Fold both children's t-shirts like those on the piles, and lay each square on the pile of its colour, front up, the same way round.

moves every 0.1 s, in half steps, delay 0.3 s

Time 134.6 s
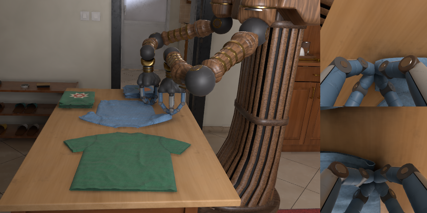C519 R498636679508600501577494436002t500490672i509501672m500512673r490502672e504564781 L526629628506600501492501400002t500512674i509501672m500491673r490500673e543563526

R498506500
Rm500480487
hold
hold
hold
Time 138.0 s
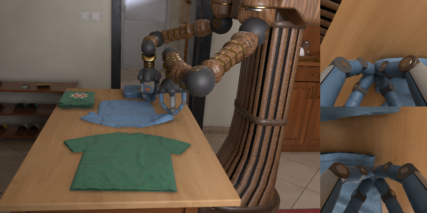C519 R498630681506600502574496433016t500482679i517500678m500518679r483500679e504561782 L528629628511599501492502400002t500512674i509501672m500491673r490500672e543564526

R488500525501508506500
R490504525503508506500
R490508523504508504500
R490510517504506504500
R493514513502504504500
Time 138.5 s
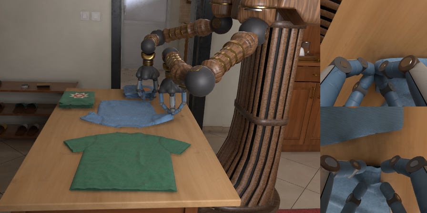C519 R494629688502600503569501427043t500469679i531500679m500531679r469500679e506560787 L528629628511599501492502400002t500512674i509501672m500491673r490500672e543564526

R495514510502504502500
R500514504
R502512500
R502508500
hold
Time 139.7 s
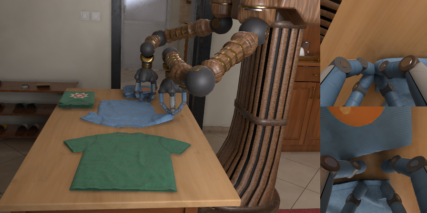C519 R491633693499600505565504424043t500469679i531500679m500531679r469500679e509561790 L528629628511599501492502400002t500512674i509501672m500491673r490500672e543564526

R502508500m500501501
hold
Rt500501500m500502501r499500501
R500506498t500502499i498500499m500499500r501500500
Rt500505498i493500497m500494498r506500498
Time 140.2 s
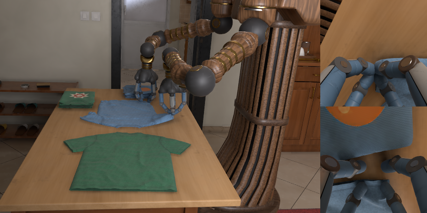C519 R491634693499600505565504424042t500469679i531500679m500530678r470500678e510561791 L528629628511599501492502400002t500512674i509501672m500491673r490500672e543564526

R502506498t500501500i499500500m499501501r499500500
R502504496t500505498i493500497m499494497r507500497
Rt500500501i501500502m499502502r499500502
R502502496t500502499i497500499m499498499r502501499
R502502496t500507497i490500496m500491496r509501496
R500502496t500502501i498500501m500500502r501501502
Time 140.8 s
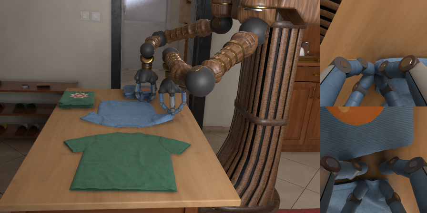C519 R491634692500600505565504424035t500472678i527500677m501526677r473499677e509562790 L528629628511599501492502400002t500512674i509501672m500491673r490500672e543564526

R500502496r498500503
R502500496t500499503i503500504m500503504r498500504
R503502494t500502501i499500502m500500503r500500502
Rt500505497i492500496m500496498r506500497
R502504496t500503500i497500500m499501502r500500501
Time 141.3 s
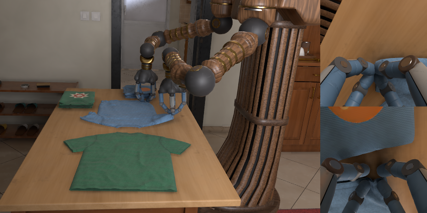C519 R491634692499600505565504424026t500476678i523500677m500522676r478500677e509562789 L528629628511599501492502400002t500512674i509501672m500491673r490500672e543564526

R502504496t500503499i495500498m499498499r503500499
R500502496t500507497i490500495m499491496r510500496
R500504496t500502501i499500501m499500502r500501502
R502504496t500501502m500501503r499501503
R502502496t500499501i501500501m500501501r499501501
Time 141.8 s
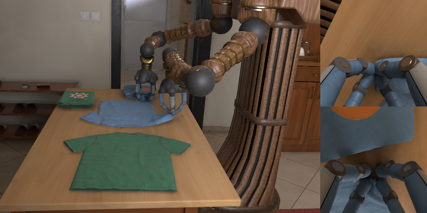C519 R491634691500600505565504424019t500480678i519500678m501519677r481499677e508562789 L528629628511599501492502400002t500512674i509501672m500491673r490500672e543564526

R503502494t500508496i488500494m500491496r510501495
R503504494t500501500i499500500m500503502r498501501
Rt500504498i495500498m499495498r505501498
R500502496t500498502i504500503m499503503r497501503
Rt500502502i500500503m499500503r500501503
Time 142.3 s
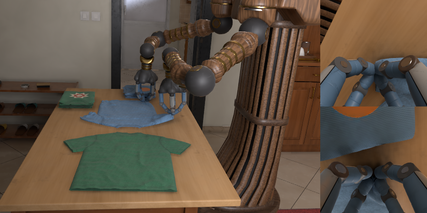C519 R491634690499600505565504424010t500485677i513500676m501514676r486499676e508562788 L528629628511599501492502400002t500512674i509501672m500491673r490500672e543564526

R503502494r500501503
Rt500504501i496501501m498499502r502502502
Rt500506499i494501499m498497501r504502500
Rt500507499i493501499m498496501r505502500
Rt500508499i492500500m498495501r506502500
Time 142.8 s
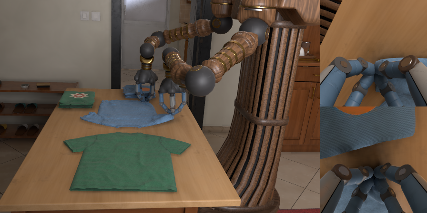C519 R491634689499600505565504424007t500486679i514499679m502512678r488498678e507562787 L528629628511599501492502400002t500512674i509501672m500491673r490500672e543564526

Rt500509498i490501500m498500500r507502501
Rt500511498i489501498r509502500
Rt500516493i481501492m498484492r516502491
Rt500524485i468500482m498470483r527501480
Rt500532478i455499470m498460473r539501469
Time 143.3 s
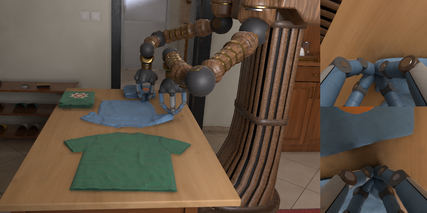C519 R491633689499600505565504424005t500488683i511499683m502512681r489498682e507562787 L528629628511599501492502400002t500512674i509501672m500491673r490500672e543564526

Rt500531478i456500470m499462472
Rr538500472
hold
R502502498
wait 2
R504498500
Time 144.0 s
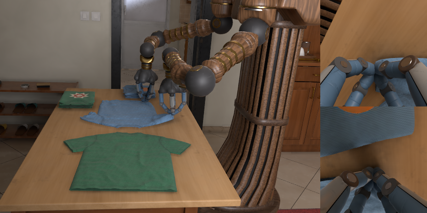C519 R491633689499600505565504424000t500490682i508500683m500509680r491499681e507562787 L528629628511599501492502400002t500512674i509501672m500491673r490500672e543564526

R504492500
R504488498t500530480
R504488498
R502488498
R502490498
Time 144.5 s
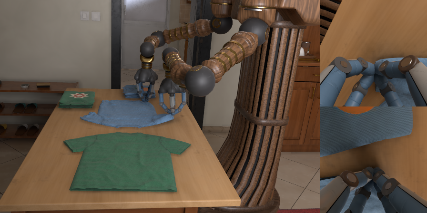C519 R491632689499600505565504424000t500490682i508500683m500509680r491500681e507561787 L528629628511599501492502400002t500512674i509501672m500491673r490500672e543564526

R504492498
R504494500
hold
Rt500504497i498501496m500497499r503501498
Rt500503497m499498499r502501498
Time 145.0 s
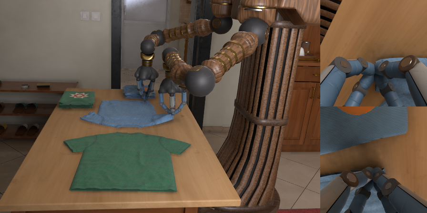C519 R492629689499600505565504424000t500490682i508500683m500509680r491500681e507560787 L528629628511599501492502400002t500512674i509501672m500491673r490500672e543564526

Ri498501495r503502497
Rt500506496i494500495m499494496r506501496
Rt500507496i492500495m499492495r508501495
Ri491500495m499491495r509500495
hold
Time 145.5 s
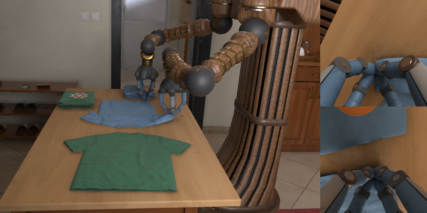C519 R492629689499600505565504424004t500489681i511501682m500512681r489500681e507560788 L528629628511599501492502400002t500512674i509501672m500491673r490500672e543564526

R506500499m500492495 L504502498
R510500499 L508502499
R512502499i492499495 L508502499
R512502499m500492496r508500496 L508502499500500498500
R514502499 L510504497
R514502499 L510504497
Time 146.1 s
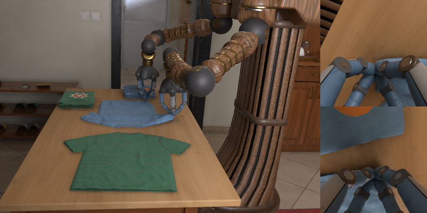C519 R493628689499600505565504424003t500490680i511501681m500512680r489501681e507560788 L529629628511599501492502400002t500512674i509501672m500491673r490500672e543564526

R514502497t500505497r507500496 L510502499
R514500499m501492496 L508502499502500498500
R516500499 L508502499
R514502499t500505497i492498496m501493496 L508502497
R512502499 L508502497
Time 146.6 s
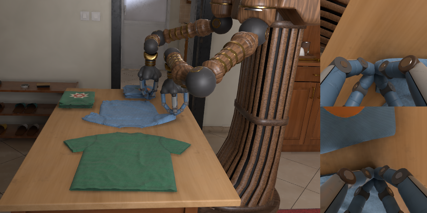C519 R496629689499600505565504424003t500489680i511501680m500512680r489501681e507561788 L531630628512599501492502400002t500512674i509501672m500491673r490500672e544564525

R510500499 L508502499
R510500499 L508504499500500498500
R508502499i493499496r506500496
Ri493498496
Rt500505497r506501496
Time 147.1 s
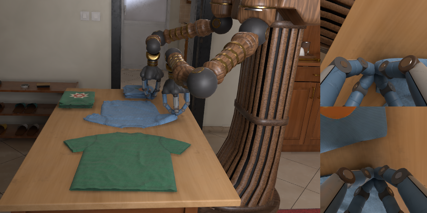C519 R499629690499600505565504424003t500489680i511500681m500512680r489500680e508561789 L533630628513599502492503400002t500512674i509501672m500491673r490500672e545565525

Rm501494496
hold
R502500500500494500500
R500500500500488500500t500504497r506500497
R500500500500484500500t500502497i495499496m502496497r504500497
R500500498500480498500t500500498i498499497m502499498r501500498
R500500498500476498500t500493499i507499499m501507500r492500500
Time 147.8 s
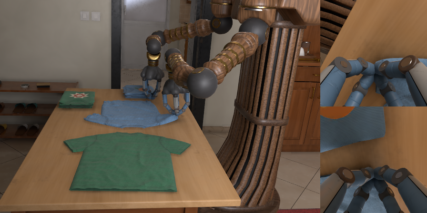C519 R500629690499600505566504425003t500489680i511500680m500512679r489501680e508561789 L533630628514599502492503400002t500512674i509501672m500491673r490500672e545565525

R498498500500476500500t500489500i510499500m501511500r489500500
R498498500500474500500t500491500
R500500500500472498500t500491500i511500500m500511500r490500500
R500500500500470498500t500489500i512500500m500512500r488500500
R498498500500468498500t500490500i512500500m500511500r489500500e495474506
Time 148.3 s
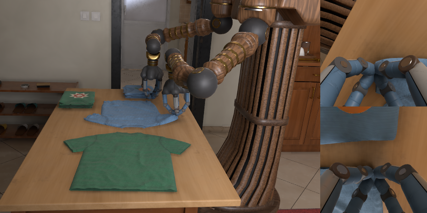C519 R499628690500600505578504438011t500485678i514499679m501515678r486500679e507558789 L533630628514599502492503400002t500512674i509501672m500491673r490500672e545565525

R498498500500468498500i508501500
R498498500500468500500i503501500m499503500
R498498500500466500500m499500500r499500500
R498498500500466498500t500501500
R498498500500466498500r501500500
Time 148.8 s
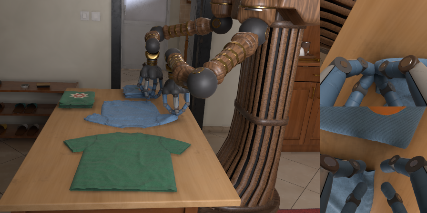C519 R498628691500600505594502466045t500468678i532499679m501532678r468500678e506553789 L533630628514599502492503400002t500512674i509501672m500491673r490500672e545565525

R498498500500464498500
R498498500500464498500
R498500500500466498500i499500500m499499500
R498500500500466498500
R498498500500466498500
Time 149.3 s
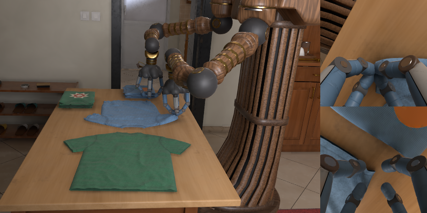C519 R497627691500600505600501499045t500468678i532500679m501533678r468500679e505549790 L533630628514599502492503400002t500512674i509501672m500491673r490500672e545565525

R498498500500468500500
R500498500500468500500e499478506
R500498502500470498500
R498498502500472498500
R498500500500472498500
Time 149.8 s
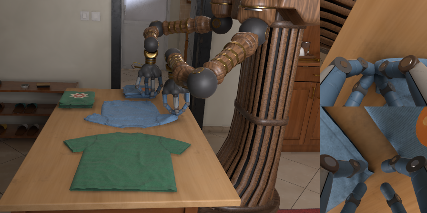C519 R496626691500600505595499532044t500468678i531500679m500532678r468500679e504546790 L533630628514599502492503400002t500512674i509501672m500491673r490500672e545565525

R498500498500472498500
R500498498500476500500
R500498500500478500500
R500500500500480500500
R500500500500482500500
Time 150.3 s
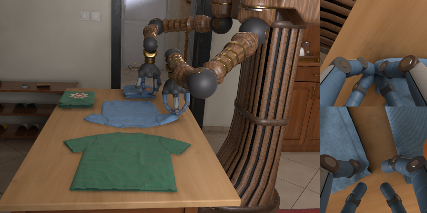C519 R495626692500600505582497558044t500468678i531500679m500532678r468500679e504542790 L533630628514599502492503400002t500512674i509501672m500491673r490500672e545565525

R500500500500488500500
hold
hold
R502502498500500500500
R500506498
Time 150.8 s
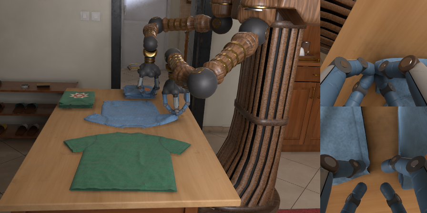C519 R495625692499600505570497571044t500468678i531500679m500532678r468500679e503540790 L533630628514599502492503400002t500512674i509501672m500491673r490500672e545565525

R498512500
R496518500
R496520500
R496522500
R496520502
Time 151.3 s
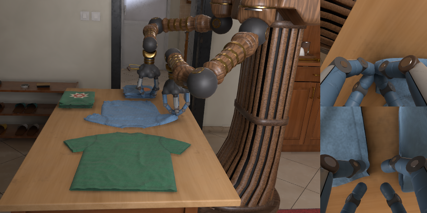C519 R494627692499600505570497571044t500468678i531500679m500532678r468500679e504541790 L533630628514599502492503400002t500512674i509501672m500491673r490500672e545565525

R496518502
R496514500
R500508498e500492502
R502504498
Rt500502500i497500499m500497499r503500499
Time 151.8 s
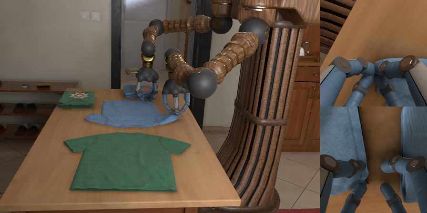C519 R492632693500600505570497571044t500468678i531500679m500532678r468500679e504544790 L533630628514599502492503400002t500512674i509501672m500491673r490500672e545565525

Rt500505498i492500497m500492497r508500497
Rt500508497i487500495m500488495r512500495
Ri491500496m500491496r509500496
R502504498t500496502i507500503m500506503r494500503
hold
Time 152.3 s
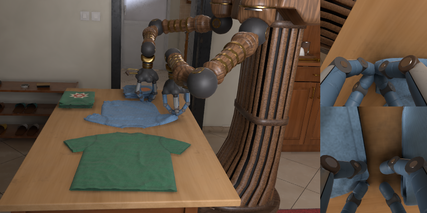C519 R492633693499600505570497571036t500471677i526500677m500527677r473500677e504543790 L533630628514599502492503400002t500512674i509501672m500491673r490500672e545565525

R502500498
hold
hold
hold
hold
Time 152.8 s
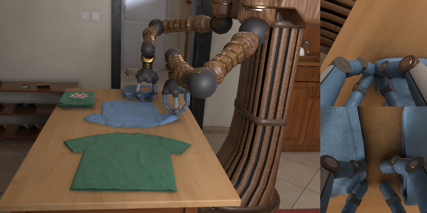C519 R492633693499600505570497571041t500469678i530500679m500530678r470500679e504543790 L533630628514599502492503400002t500512674i509501672m500491673r490500672e545565525

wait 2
R502504498
hold
R502504498r499500500
R502506500
hold
Rt500499501r498500501
R502504498i499500500
Rt500504499i493500497m500493498r506500498
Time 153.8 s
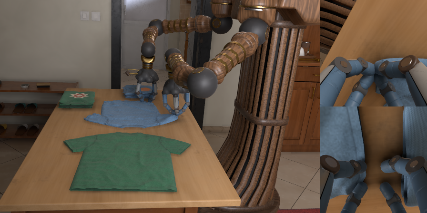C519 R492634693499600505570497571042t500469678i531500679m500530679r470500678e504544790 L533630628514599502492503400002t500512674i509501672m500491673r490500672e545565525

R502506496t500509496i485500493m500485494r514500494
Rt500516492i476500488m500476488r523500488
R505504494t500517491i475500486m500475485r525500486
Rt500514493i481500489m500481489r519500489
R504502496i488501493r513500493
R502504496t500509496r513500493
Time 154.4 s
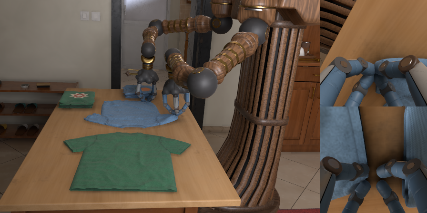C519 R492634692499600505570497571018t500479674i517500673m500517673r482500673e504544789 L533630628514599502492503400002t500512674i509501672m500491673r490500672e545565525

R503506494i488502493m500486492r514500492
R505506494t500510494r515500491
R504506496t500510494i487501492m500485491
R504506496t500511494m500484490r516500490
R504506496i486502491
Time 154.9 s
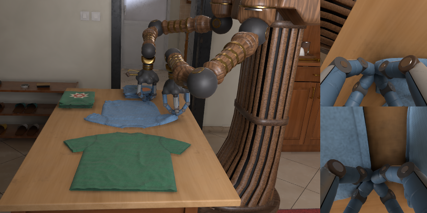C519 R493635691500600505570497571005t500486673i508499669m500510670r489500670e503545788 L533630628514599502492503400002t500512674i509501672m500491673r490500672e545565525

R504506496
R505506494
Rm500483489r516499490
R505508494
R505506494t500511494
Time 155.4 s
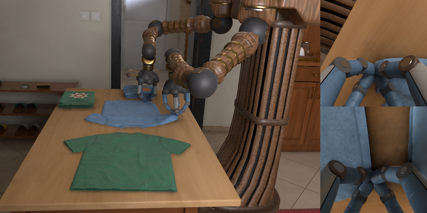C519 R493635691499600505570497571005t500487673i507498670m500510671r490501671e503545788 L533630628514599502492503400002t500512674i509501672m500491673r490500672e545565525

R507506495i486501491r517499490
hold
R504506496i485501490m500482488r517499489
R504506496t500511493
Rm500481488r518499488
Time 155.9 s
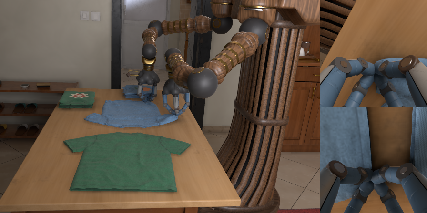C519 R494635690499600505570497571004t500487673i508499670m500511672r490501671e503546787 L533630628514599502492503400002t500512674i509501672m500491673r490500672e545565525

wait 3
R502502498
R504500498
R504498498t500512493
R504494498
R504492498i484502490
R504490498m500481487
R504490498t500513492
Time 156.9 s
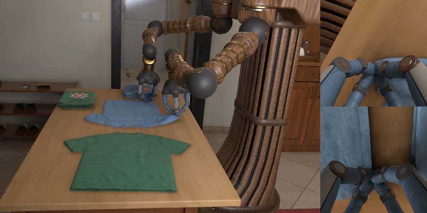C519 R494635690499600505570497571004t500487674i507498671m500510672r490501672e502545787 L533630628514599502492503400002t500512674i509501672m500491673r490500672e545565525

R504490500i484502489
R506492501m500480487r519499488
R508492499
R506492499r519499487
R506492499i483502488
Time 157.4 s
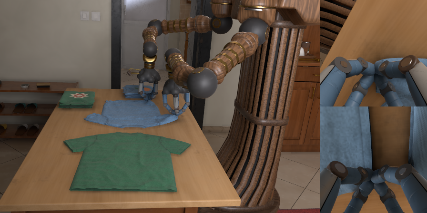C519 R495632690499600505570497571004t500487674i507499671m500511673r490501672e502544787 L533630628514599502492503400002t500512674i509501672m500491673r490500672e545565525

R506494499m500480486
R506494499
hold
hold
hold
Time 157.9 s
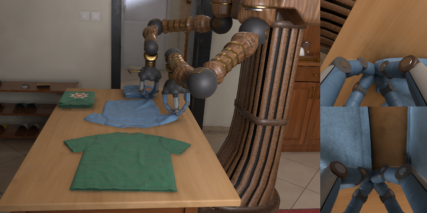C519 R496630690499600505570497571004t500486674i507498671m500510673r490500673e502543788 L533630628514599502492503400002t500512674i509501672m500491673r490500672e545565525

hold
R502500498500500498500 L502494498
R502498498 L500486498500500498500
R500496498500500498500 L498480498
R500496498500500496500 L498480498500500498500
R502496498500500496500 L498478500500500498500
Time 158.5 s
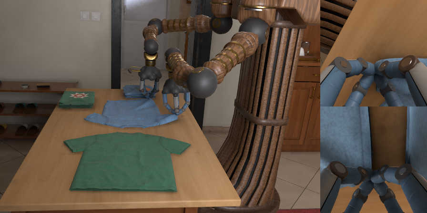C519 R496629690500600505570497571004t500486674i507498671m500510673r490500673e502542788 L533629628514599502492503400002t500512674i509501672m500491673r490500672e545565525

R500494500500500496500 L496476500500500496500
R500494500501500494500 L492474497
R500496498501500494500 L488474497500500498500
R498496498500500496500 L486474497500500496500
R498494498500500496500 L484474497
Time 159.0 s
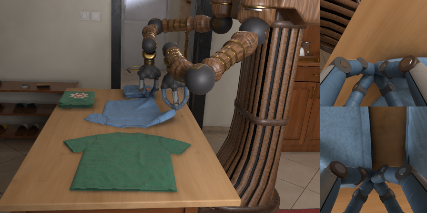C519 R496627690504600505570494571004t500486674i507498671m500510673r490500673e502542788 L531622628517599502492503400002t500512674i509501672m500491673r490500672e543562525

R498494498501500494500 L480472496500500496500
R498494498501500494500 L476472496e482474504
R496496500501500494500 L472474496500500496500e476450504
R496496500499502494500 L470476495500500496500e474432502
R496496498499502494500 L466476497502500496500e477444506
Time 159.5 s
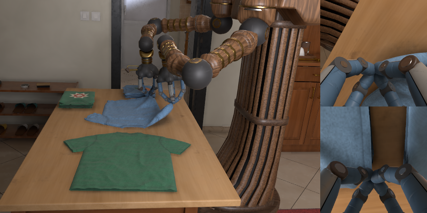C519 R495626690509599505569490571004t500486674i507498671m500510673r490500673e502541787 L526613628520598502492503400002t500512674i509501672m500491673r490500672e540558526

R496496498501500494500 L464478497e483470509
R494496497501500494500 L460480494500500496500
R494498497501500494500 L458482494500500496500
R494500497501500494500 L456486494500500496500
R494498497501500494500 L454488494
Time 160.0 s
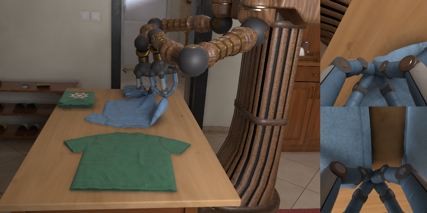C519 R494624690515599505569486571004t500486674i507498671m500510673r490500673e502542787 L517606627523597503492505400002t500512674i509501672m500491673r490501672e535546526

R494500497501500494500 L454492494500500498500
R494500497501500492500 L454496494500500496500
R494502497499500492500 L452498494500500496500e478484518
R494502497499500494500 L452502496500500498500
R494502499501500494500 L454504496500500498500
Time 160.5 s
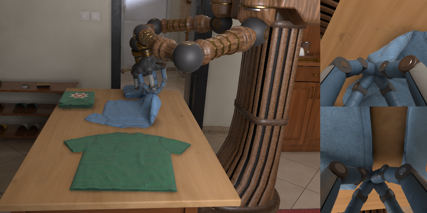C519 R492624689522597505568481571004t500486674i507498671m500510673r490500673e501542785 L504602625528596503492505400002t500512674i509501672m500491673r490501672e531544529

R494502497501500494500 L456508494500500498500
R494504497501500494500 L458512494500500498500e478474520
R496504498501500494500 L458514494500500498500e476454520
R496506498501500494500 L460514494500500498500e478472522
R496506498500500496500 L464516495500500498500e480496524
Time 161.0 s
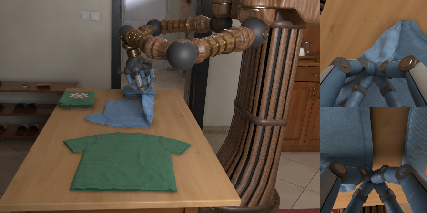C519 R490624689528596505567477571004t500486674i507498671m500510673r490500673e500544784 L491603624532595503493506400002t500512674i509501672m500491673r490501672e527543534

R494506497500500496500 L466520495500500498500e484504521
R494504497501500494500 L468520495500500498500e482506524
R496506498501502494500 L472520498e484506523
R498506500500502496500 L476522496500500498500e484506523
R500506500500500496500 L478522496e486508521
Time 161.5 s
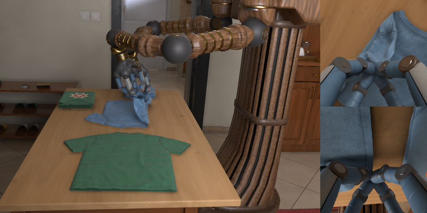C519 R488625689534594505565473571004t500486674i507498671m500510673r490500673e500545782 L480608623535594503493506400002t500512674i509501672m500491673r490501672e522538539

R498506498500500496500 L480522496500500500500e486508521
R498506498500500496500 L484520497500500500500e488502517
R500506498500500496500 L488520497500500498500
R500504498 L490520497
R500504498500500498500 L492518499
